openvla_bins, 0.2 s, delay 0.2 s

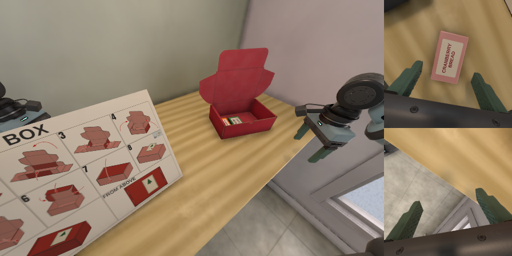R 389 66 440, -1 72 69, 10 -69 72, 88. L -503 53 461, 24 73 64, -14 68 -72, 80. Base. Camera 425, 0 -73 -68

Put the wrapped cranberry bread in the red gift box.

128 128 128 128 128 128 203 139 143 139 128 128 128 186 128 128 128
